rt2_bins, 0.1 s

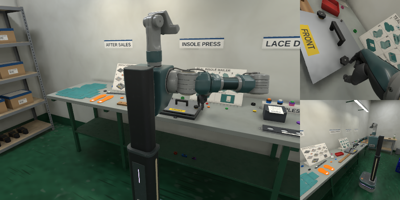R 506 -128 65, 0 0 -100, 81 58 0, 28, tips 15 18 125, 14 76 125, 6 44 74, -10 40 66, -22 39 59. Base. Camera -743 -428 603, 81 47 -35, 48 -87 -4

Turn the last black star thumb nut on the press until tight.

0 127 136 129 128 128 128 183 128 128 128 128 128 128 128 128 128 128 128 128 128 128 128 128 128 128
